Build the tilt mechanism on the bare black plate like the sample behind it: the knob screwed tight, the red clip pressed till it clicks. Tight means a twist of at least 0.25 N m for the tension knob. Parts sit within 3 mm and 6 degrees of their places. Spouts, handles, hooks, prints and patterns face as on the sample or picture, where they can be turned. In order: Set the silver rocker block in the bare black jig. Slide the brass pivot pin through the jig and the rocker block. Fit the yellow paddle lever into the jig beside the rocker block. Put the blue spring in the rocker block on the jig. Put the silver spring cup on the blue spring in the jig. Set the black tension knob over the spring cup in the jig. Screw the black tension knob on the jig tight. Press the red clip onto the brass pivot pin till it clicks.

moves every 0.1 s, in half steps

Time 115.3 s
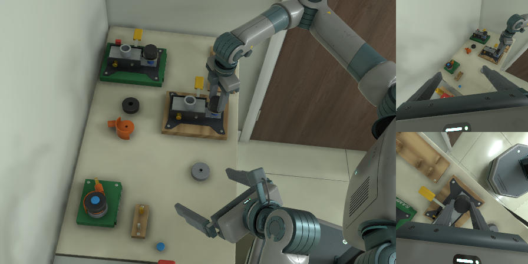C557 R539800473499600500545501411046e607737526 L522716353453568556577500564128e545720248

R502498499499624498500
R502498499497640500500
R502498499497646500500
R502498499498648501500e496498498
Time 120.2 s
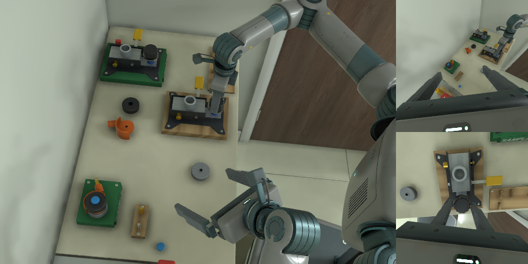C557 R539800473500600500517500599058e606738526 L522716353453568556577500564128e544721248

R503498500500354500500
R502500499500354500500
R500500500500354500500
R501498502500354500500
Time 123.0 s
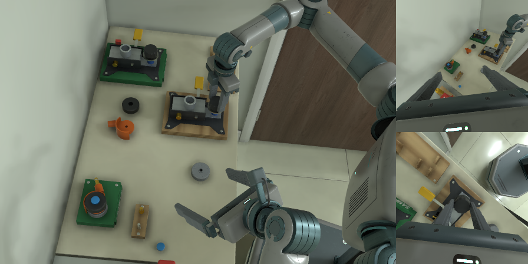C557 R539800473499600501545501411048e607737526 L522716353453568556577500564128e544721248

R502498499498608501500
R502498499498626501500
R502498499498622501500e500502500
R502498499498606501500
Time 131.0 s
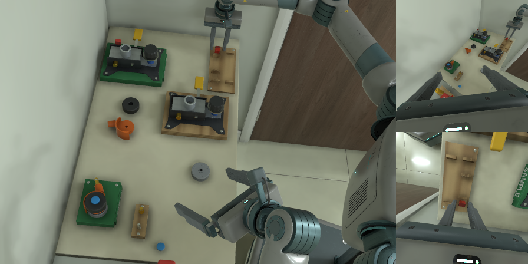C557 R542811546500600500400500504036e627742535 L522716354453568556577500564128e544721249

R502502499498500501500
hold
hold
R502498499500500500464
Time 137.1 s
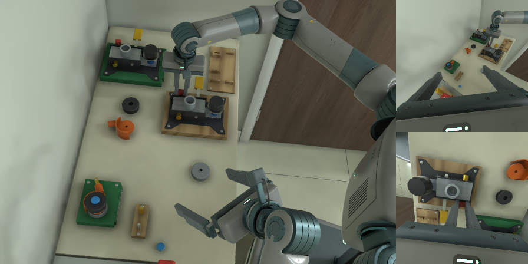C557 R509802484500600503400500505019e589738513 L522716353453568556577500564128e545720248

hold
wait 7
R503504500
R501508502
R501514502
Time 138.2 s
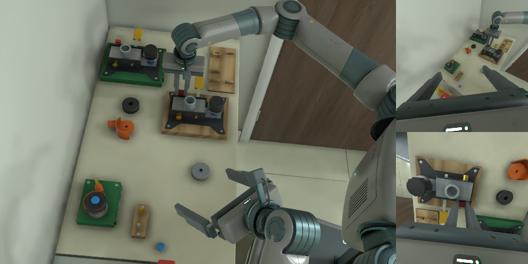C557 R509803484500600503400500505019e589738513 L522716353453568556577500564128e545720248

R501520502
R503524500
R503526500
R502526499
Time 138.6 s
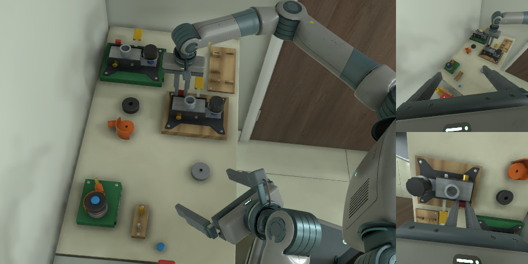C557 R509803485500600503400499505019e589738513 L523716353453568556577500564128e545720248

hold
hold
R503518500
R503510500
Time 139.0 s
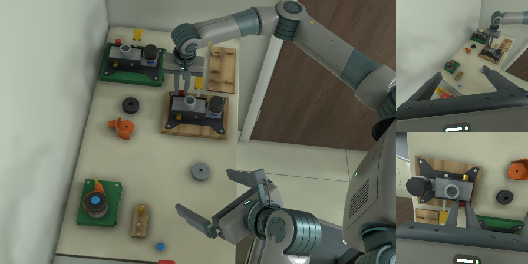C557 R509803485500600503400500505019e589738513 L522716353453568556577500564128e545721248

R503502500500500500500
R503494500
hold
hold
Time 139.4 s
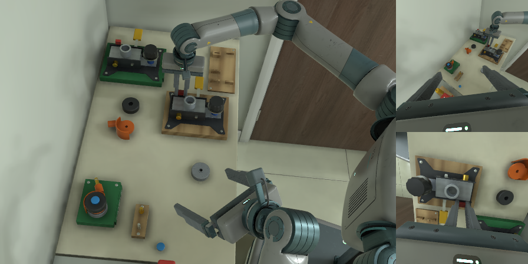C557 R509803485500600503400500505019e589738513 L522716353453568556577500564128e545721248

hold
hold
hold
R503498500
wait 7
R503498500500500500513
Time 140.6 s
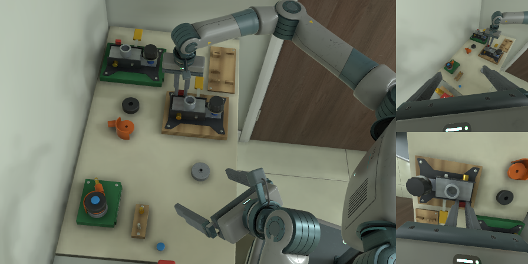C557 R509803485500600503400500505019e589738513 L522716353453568556577500564128e545720248

hold
hold
hold
R500494500
R501478502
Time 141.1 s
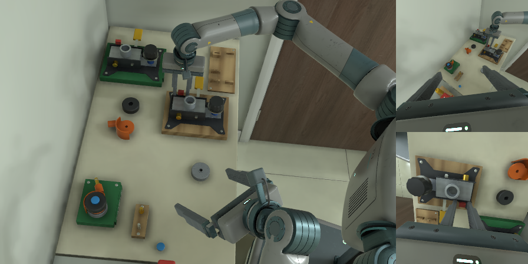C557 R509803485500600503400500505032e589738513 L522716353453568556577500564128e545720248

R504456505501500502538
R507426518503500510500
R513404534508500519500
R520398559511500532500
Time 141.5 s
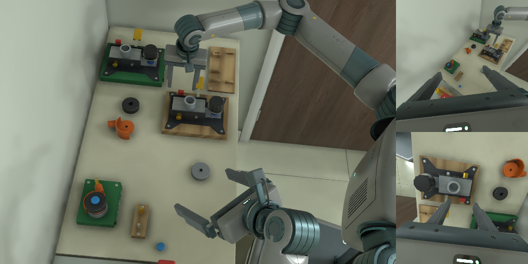C557 R510793487496600505400495505070e592734516 L522716353453568556577500564128e545720248

R526408575512500539500
R525432573512500537500
R519452557509500529500
R513474534507500518500
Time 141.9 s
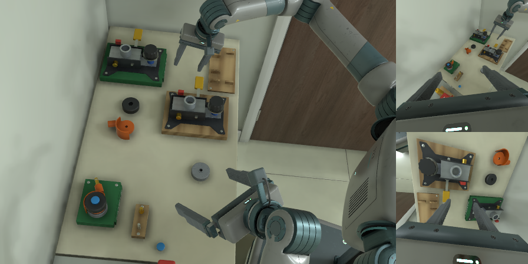C557 R513781498476596512403475504070e606730525 L523716353453568556577500564128e545720248

hold
hold
hold
hold
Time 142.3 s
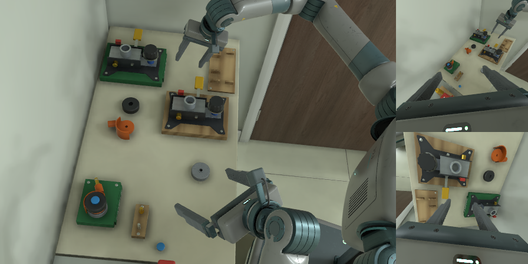C557 R514780500472595513404471503070e609730527 L522716353453568556577500564128e545720248

hold
hold
hold
hold
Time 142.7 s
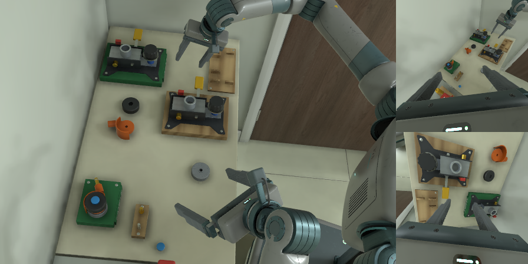C557 R514780500472595513404472503070e609730527 L522716353453568556577500564128e545720248

hold
hold
hold
hold
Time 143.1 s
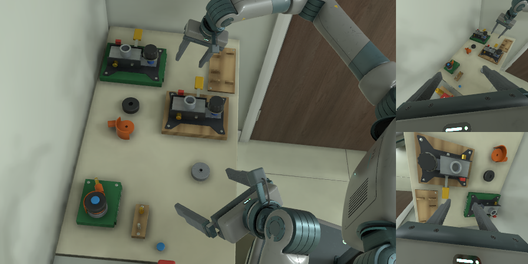C557 R514780500472595513404472503070e609730527 L522716353453568556577500564128e545720248

done
